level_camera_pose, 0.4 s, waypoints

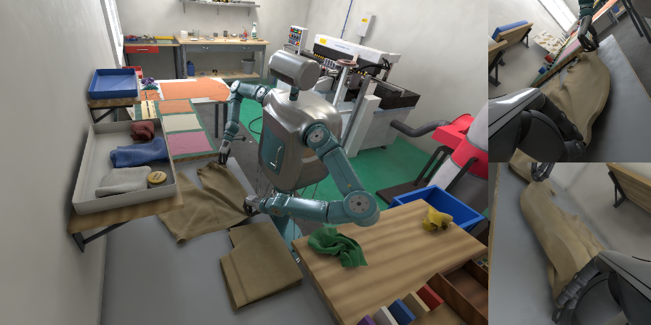R -61 843 1118, -6 99 -14, -40 -15 -90, 4, tips 15 26 124, 21 44 123, 4 47 124. L 84 809 712, -16 98 13, 75 21 -63, 0, tips 16 -32 123, 21 -42 123, 5 -42 123. Base. Camera 860, 4 59 80, 100 -7 0
R485711530494599486460485410004t500500500i500500500m500500500 L521702428484598513575521437000t500500500i500500500m500500500 B500500500

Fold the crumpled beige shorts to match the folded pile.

R484711529494599485460484410000t503533488i497482491m500489495 Lt503474489i497515491m500505497
